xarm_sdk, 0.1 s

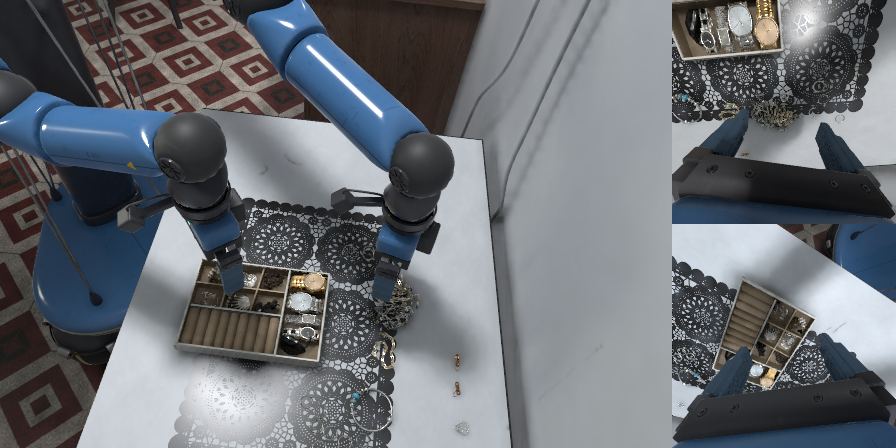R 560 18 112, 0 0 -100, -99 13 0, 94. L 714 224 87, 0 1 -100, -49 87 1, 94. Camera 944 -126 745, -42 41 -81, 63 77 6
right.set_servo_cartesian([559.5, 18.0, 111.8, 179.8, 0.1, -97.4])
right.set_gripper_position(850)
left.set_servo_cartesian([714.1, 223.9, 86.8, 179.7, 0.1, -150.8])
left.set_gripper_position(850)

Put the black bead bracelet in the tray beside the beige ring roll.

finish()
